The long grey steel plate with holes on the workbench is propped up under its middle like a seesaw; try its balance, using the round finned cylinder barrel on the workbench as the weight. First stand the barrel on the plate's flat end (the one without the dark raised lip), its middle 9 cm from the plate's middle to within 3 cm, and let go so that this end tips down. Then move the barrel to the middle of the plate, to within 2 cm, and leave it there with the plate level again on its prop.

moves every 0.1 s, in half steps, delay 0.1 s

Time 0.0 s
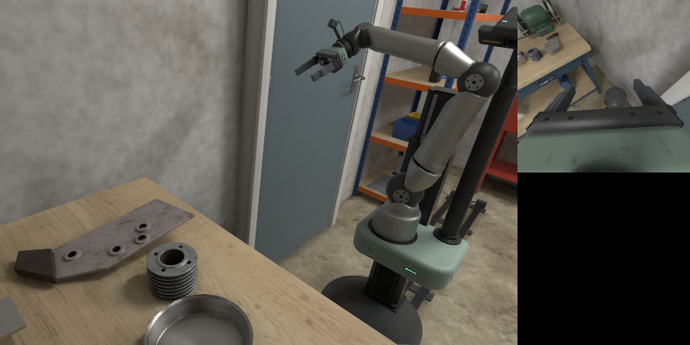C527 R542556529421554470469508595110e653542486

hold
B505500500
B518500500
B534500500
B546500500
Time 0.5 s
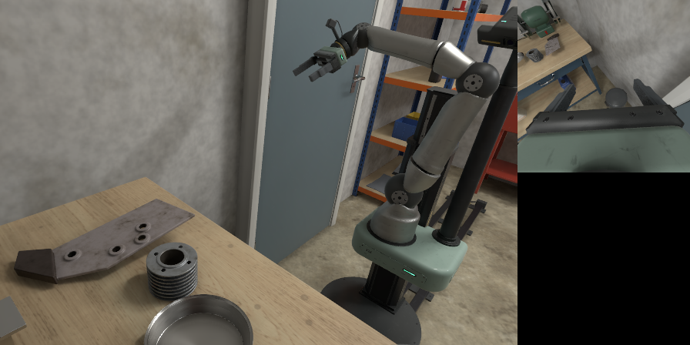C527 R539556526421554470469508595110e651542484

B550500500
B547500500
B538500500
B523500500
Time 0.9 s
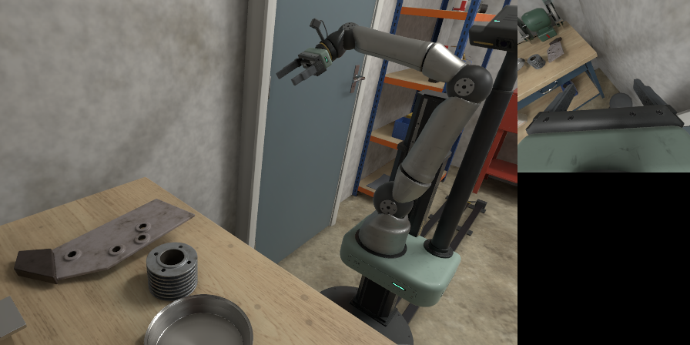C527 R525556510421554470469508595110e637542469

hold
hold
hold
hold
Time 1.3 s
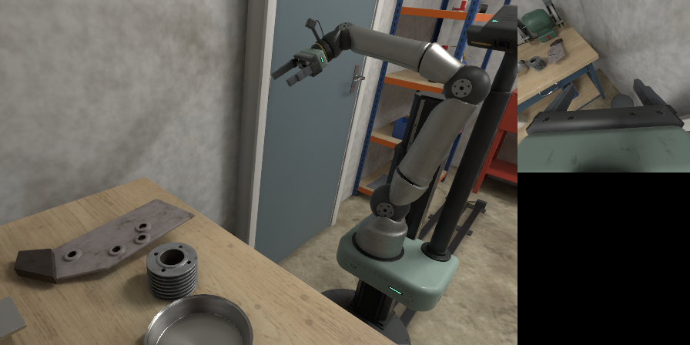C527 R523556508421554470469508595110e633542464

hold
R490502489
R478504474500498500500
R466508457503496499500
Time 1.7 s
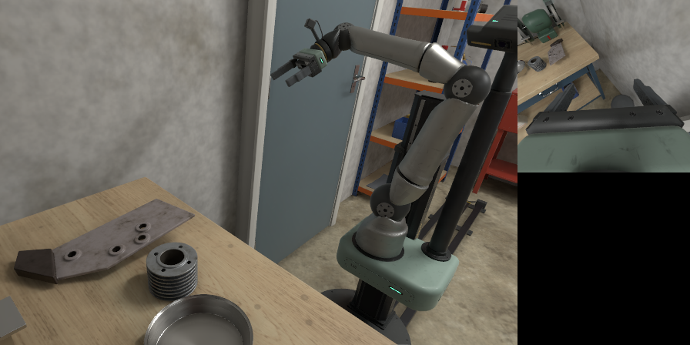C527 R521556506421554470469508595110e634542465

R454512442503494499500
R445514427501494498500
R439514421501492498500
R438516415503492499500
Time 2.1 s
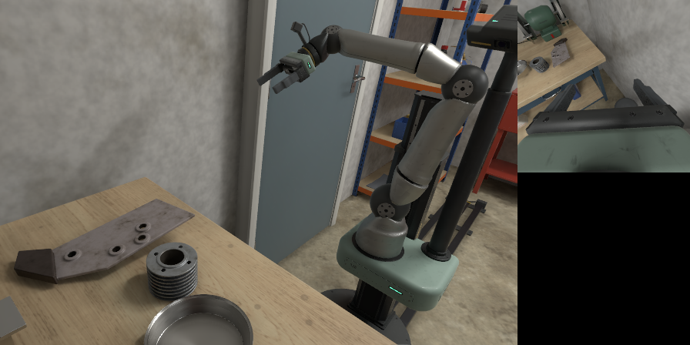C527 R510559492424555467465507593110e632541465

R439516413503492499500
R442516408503492499500
R444518410503492499500
R447516409502492501500
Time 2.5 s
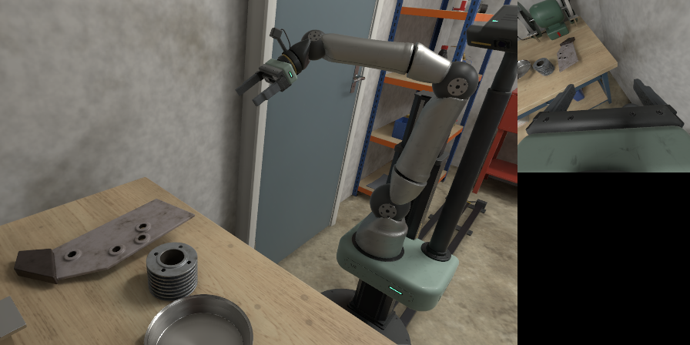C527 R497562472426557464459505591110e627540468

R449516408502492501500
R453518406503492499500
R455518403503492499500
R461520401503494499500
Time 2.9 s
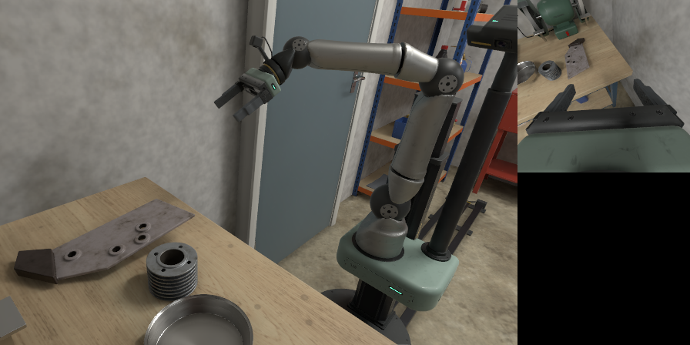C527 R486566451429558460453504588110e619539470

R467520400501494498500
R472520399501492498500
R478520398502492501500
R489520395502492501500
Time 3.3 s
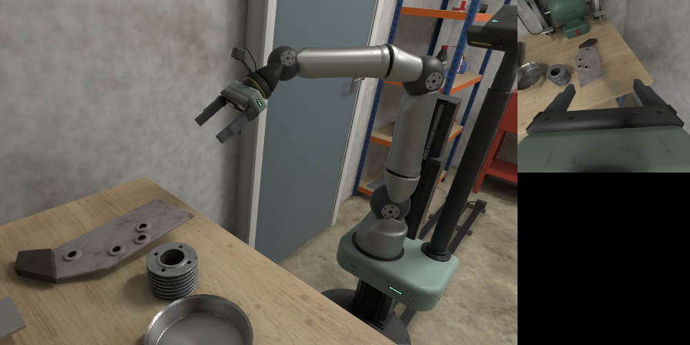C527 R479571429432560457449503586110e609539473

R496522395503494499500
R503522395503494499500
R511522400501494498500
R511516427500496500500
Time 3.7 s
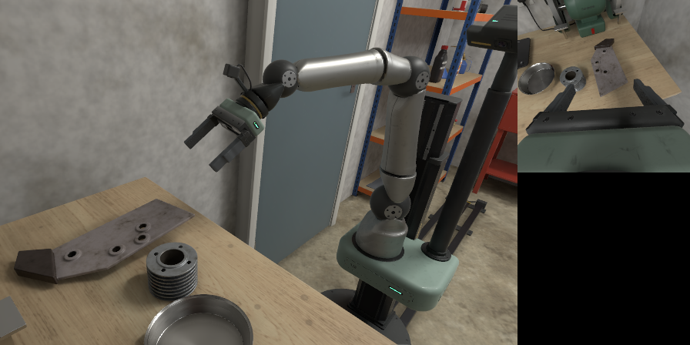C527 R479576406434561455444501583110e600540473

R506510454500496500500
R504508467
R503508469500498500500
R505508466
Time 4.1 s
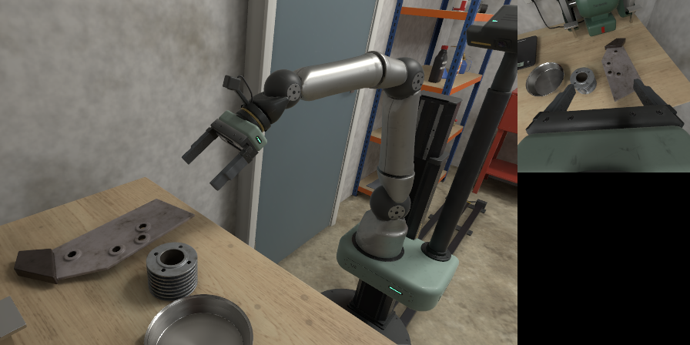C527 R481578395436561454443501582110e595541470

R503508469500498500500
R506512461
R504520450503498499500
R509524434503496499500
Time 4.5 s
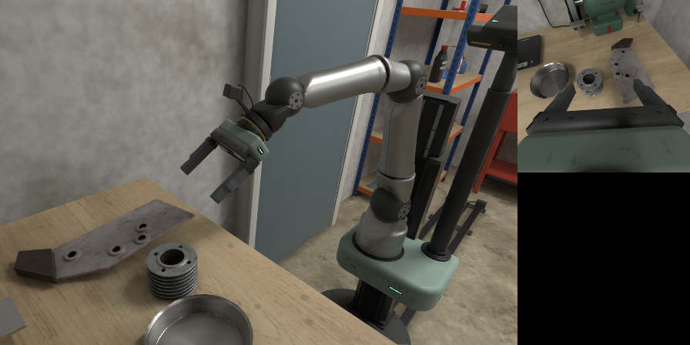C527 R481581387436561453441501581110e595541465

R505532437503496499500
R501540443500496500500
R498546456500496500500
R497540475e491508473
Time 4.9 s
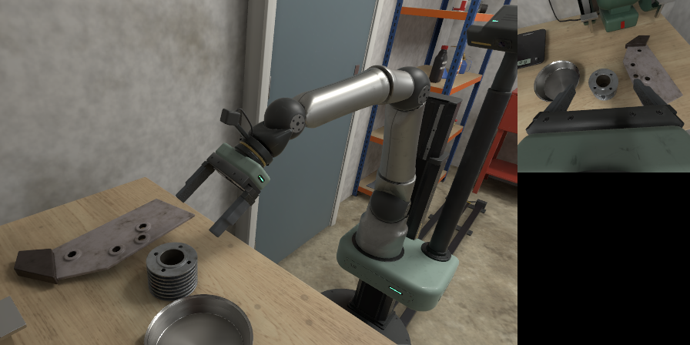C527 R482589374438562452439500579110e593543455

R497528486500498500500e498506477
R497516493e501504487
R497506501
hold
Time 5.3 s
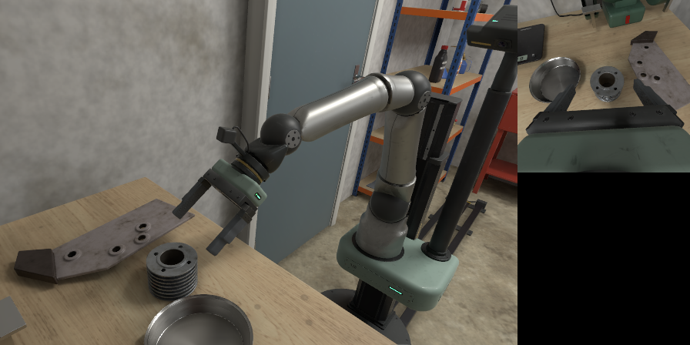C527 R481594371439562451438500579110e592545450

hold
hold
R493514496501498498500
R485528490501498498496e486510477
R475542484503498499500
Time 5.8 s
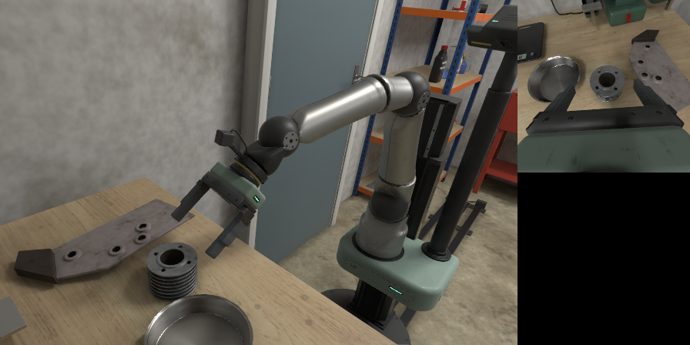C527 R480596371440563451437500578110e591545449

R471548479503496499500
R462556481502496497500
R465554480502496497497
R473544483
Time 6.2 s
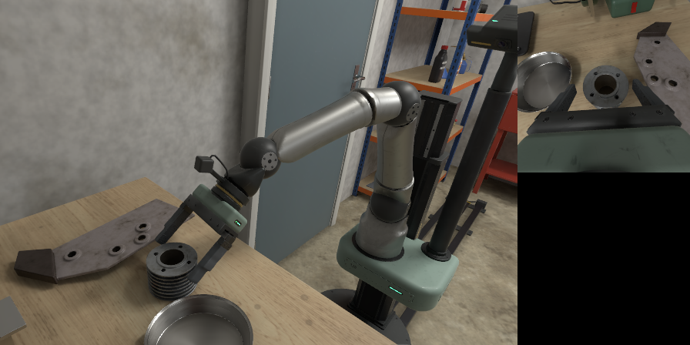C527 R473607366442565451435500576103e584550442

R481530488500498500500
R491518492
R492510497
R498504499
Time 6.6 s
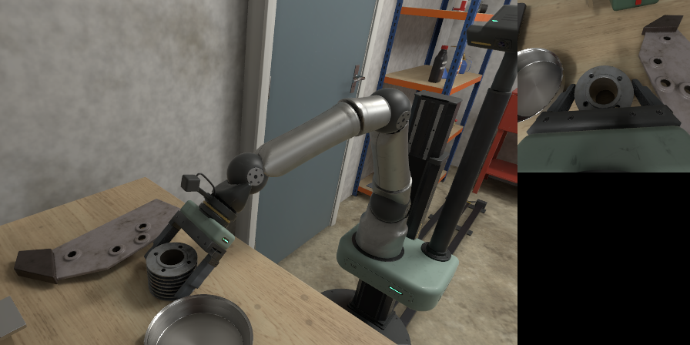C527 R470613364443566451434500575103e578553439

hold
hold
hold
R500500500501500498460
R500500500501500498460
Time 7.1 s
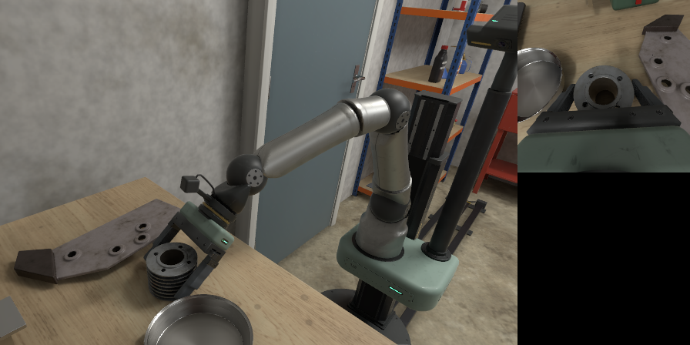C527 R470614364443565451434500575103e578554439

R500500500500500500460
R500500500500500500490
R500498500500500500490
R500486500500500500490
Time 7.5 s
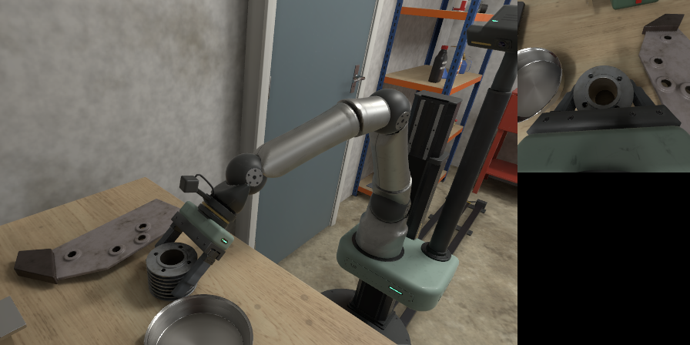C527 R470614364443566451434500575085e578554439

R498470499
R500446500
R501430503
R498420506
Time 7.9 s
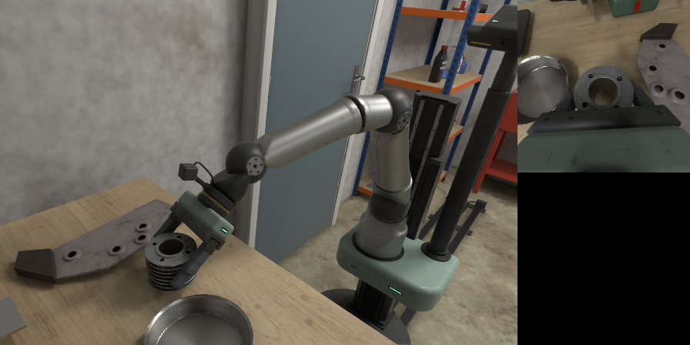C527 R470606364443566451434500575085e579553439

R492424512
R483442530499502502500
R471462548499504502500
R462480566500504500500
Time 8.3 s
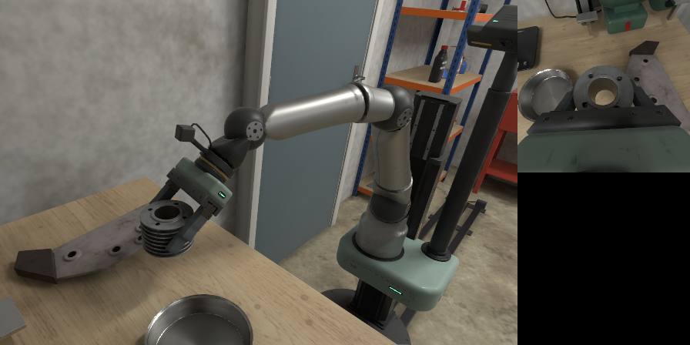C527 R467592368442566451435500576085e580552441

R455492578500504500500
R452496586500506500500
R452500586500506500500
R459506576500506500500
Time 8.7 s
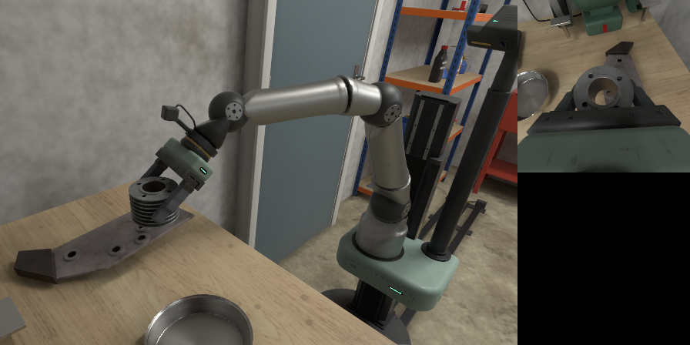C527 R457591385441566454438500579085e576552446

R465518563
R476530542500504500500
R486540526
R495542511
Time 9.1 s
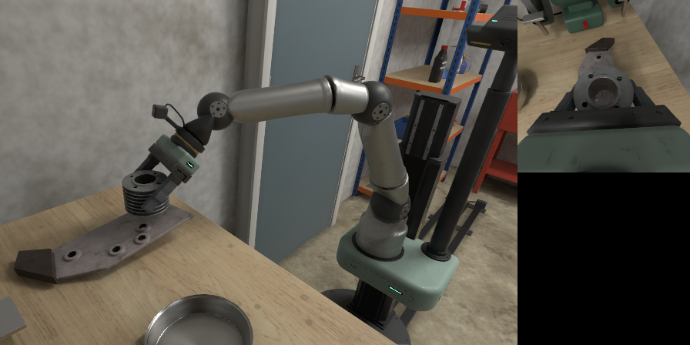C527 R450596397440566455441500580085e572552450

R498538506
R503532499
R503526499
R502516501
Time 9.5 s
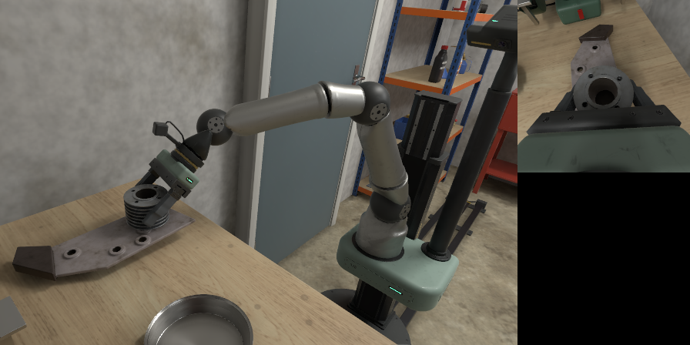C527 R449604398439566456441500581085e571553450

R502510501
hold
hold
R500500500500500500525
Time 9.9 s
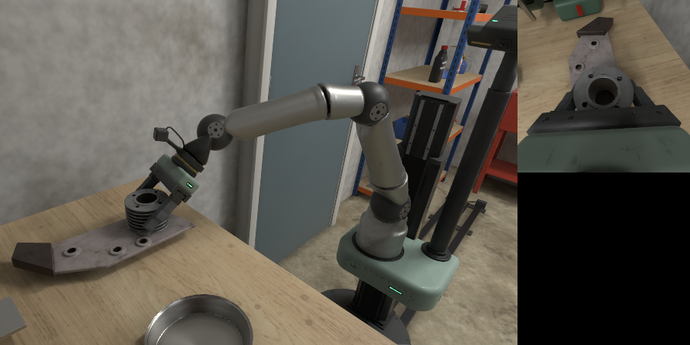C527 R449607398439566456441500581085e570553450

hold
hold
hold
R502500501
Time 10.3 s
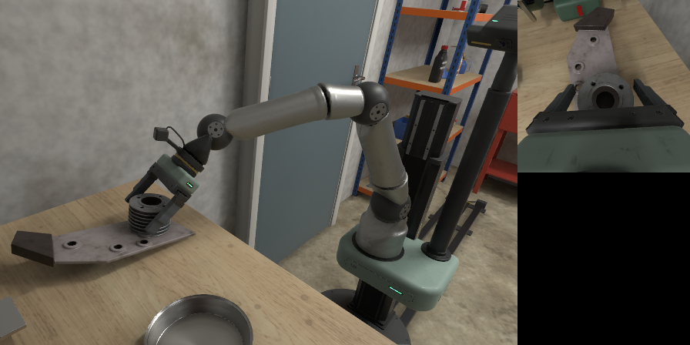C527 R449606398439566456441500581110e570553450

R507494504
R514486511
R523478517
R526472519
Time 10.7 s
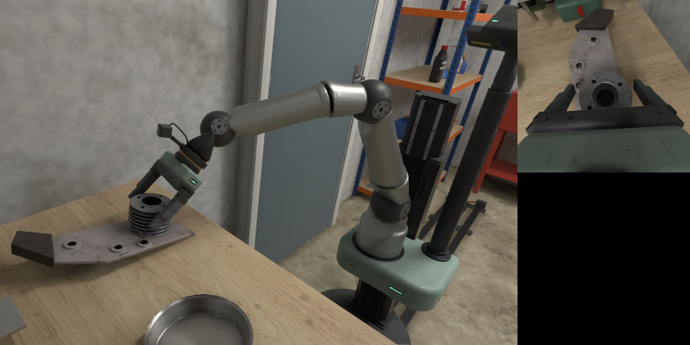C527 R451604400439566456441500581110e572552451

R522476514
R515484510
R510490506
R506494506
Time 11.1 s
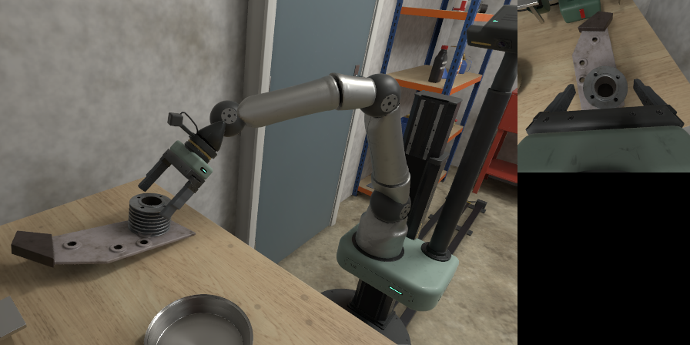C527 R456600403439566456441500581110e577549454

R502498501
hold
hold
hold
R493510496497500505500
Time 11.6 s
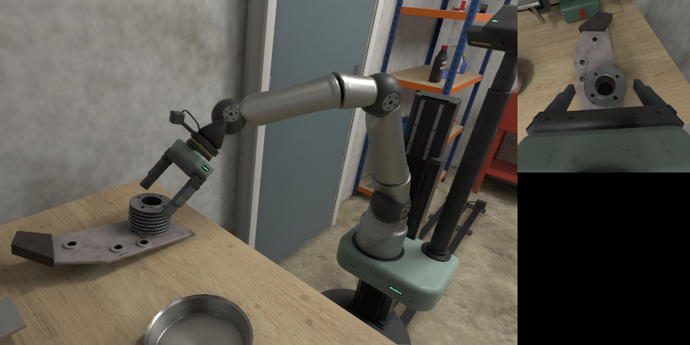C527 R456599403439566456441500581110e578548454

R487520491493500507500
R478530486489500510500
R475534484485500512500
R478532486489500510500
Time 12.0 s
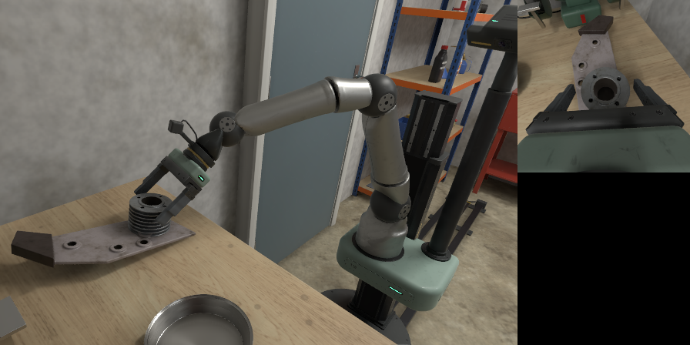C527 R453604401436559451441501580110e575549455

R484520492492500509500
R492512495
R496506500496500502500
R500502496
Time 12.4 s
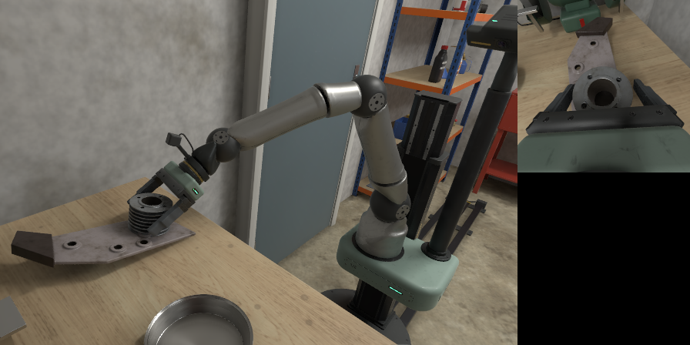C527 R450608399433553448441503580110e571551458

R497502501
hold
hold
R500500500500500500460
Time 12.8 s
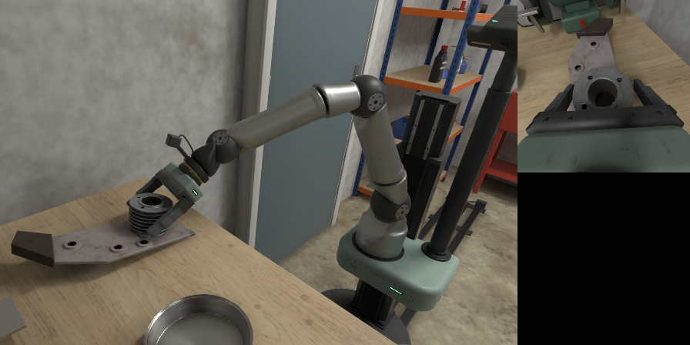C527 R449609399433553448441503580110e570551458

R500500500500500500460
R500500500500500500460
R500500500500500500490
R500498500500500500490
R499486497504500498490
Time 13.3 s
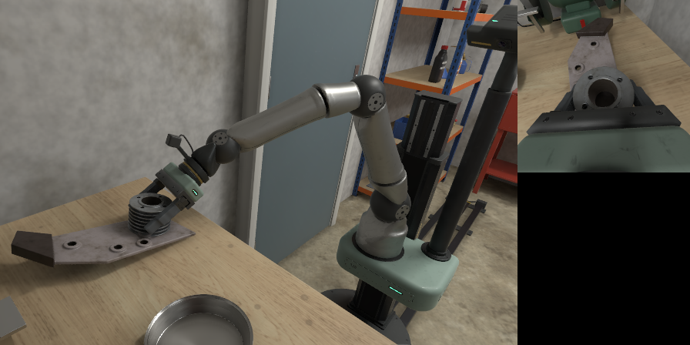C527 R449609399433553448441503580085e570551458

R496472495506500494500
R490456486508498491500
R481452481511498490500
R471458472511500490500
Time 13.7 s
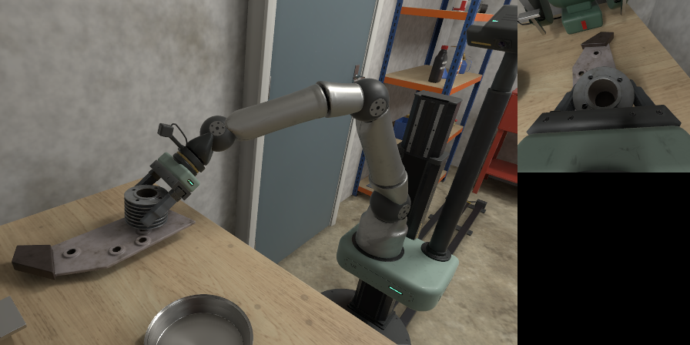C527 R448602397436559451440502580085e571552453

R461468465509500494500
R453490458505500496500
R456506458501500498500
R467522470
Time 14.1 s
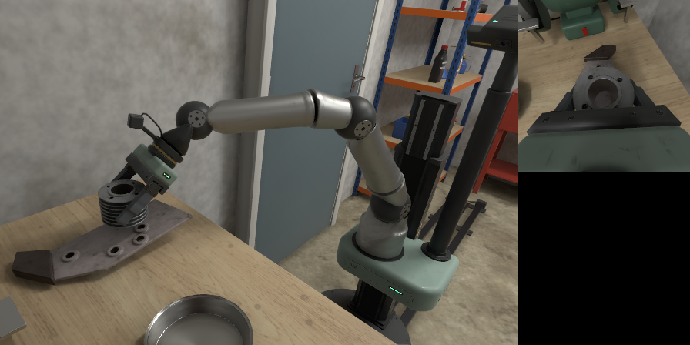C527 R439598389440565454440500580085e562560444

R481530485502500501500
R492528495
R499524497
R502514501
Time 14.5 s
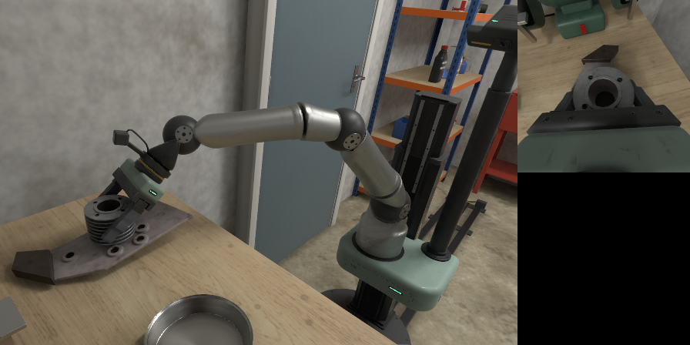C527 R435605385440566455440500580085e556566440

R503508499
R502502501
hold
hold
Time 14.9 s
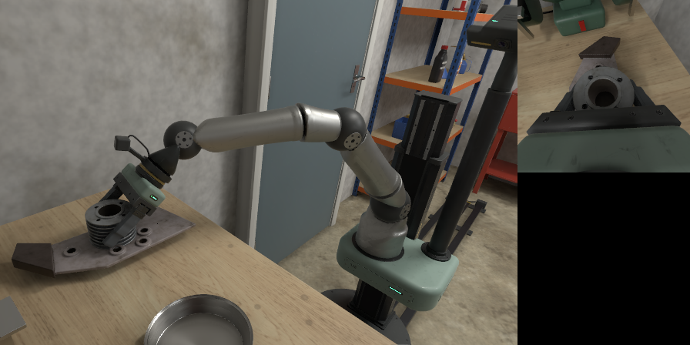C527 R435607385440566455440500580085e557566440

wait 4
R502500501500500500525
hold
hold
hold
R503498502
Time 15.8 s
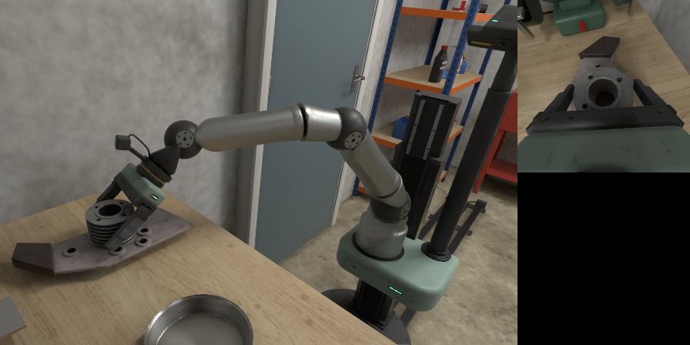C527 R435607385440566455440500580110e557566440

R511488509
R521476516
R531466522
R538456529
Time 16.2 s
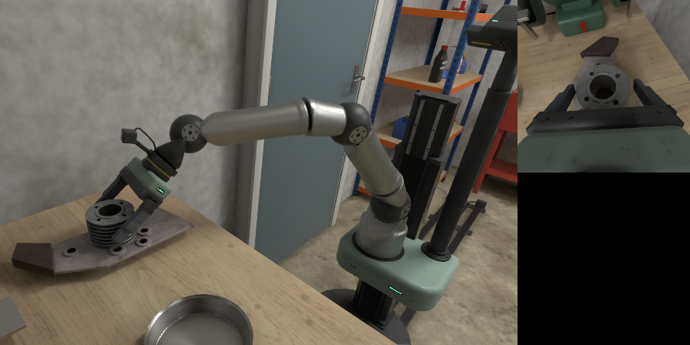C527 R439603388440566455440500580110e559563442

R544444535
R547436535
R548432533
R540438530
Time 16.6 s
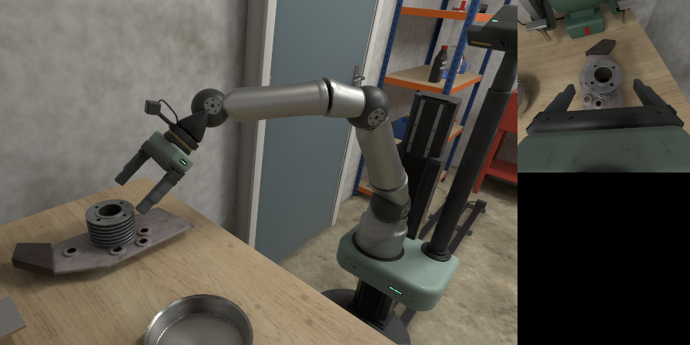C527 R448590395439565455440500580110e569555447

R533448526
R525460521
R519470512
R510484506
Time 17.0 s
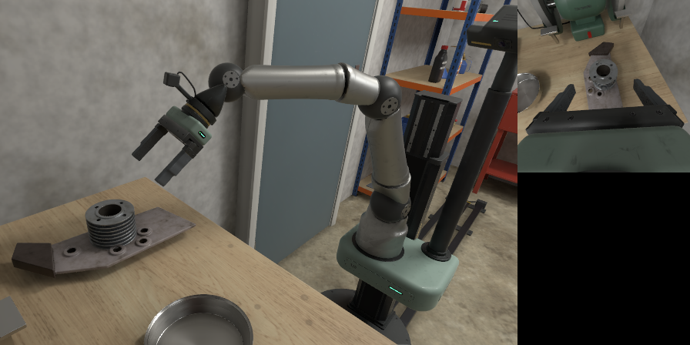C527 R455579401439566455440500580110e577549452

R505490503
R503494502
hold
hold
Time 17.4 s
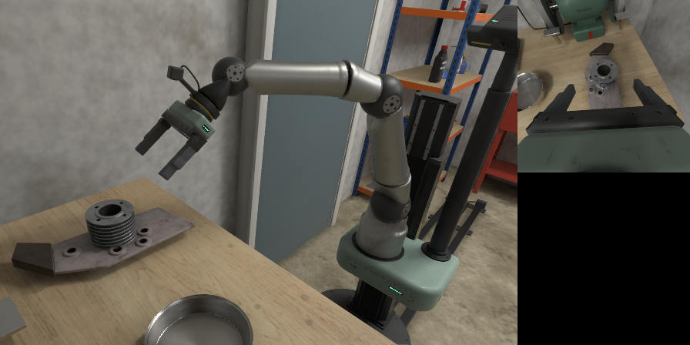C527 R457577401440566455440500580110e578548453

hold
hold
hold
hold
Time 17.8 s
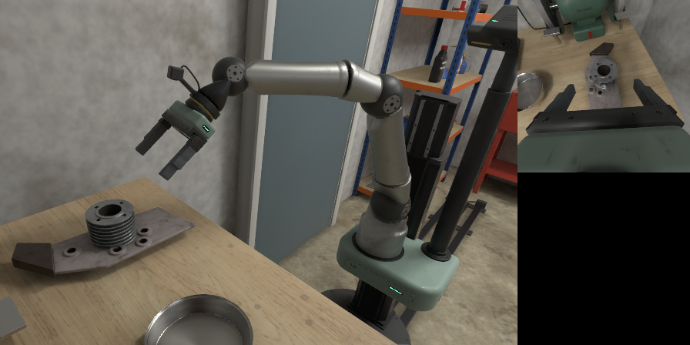C527 R456577401440566455440500580110e578548453

hold
hold
hold
hold
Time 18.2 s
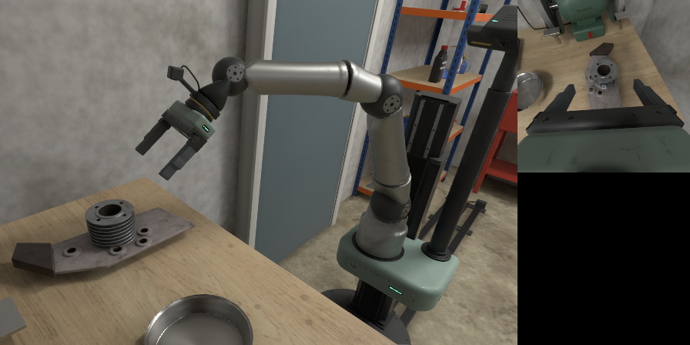C527 R456578401440566455440500580110e578548453

done
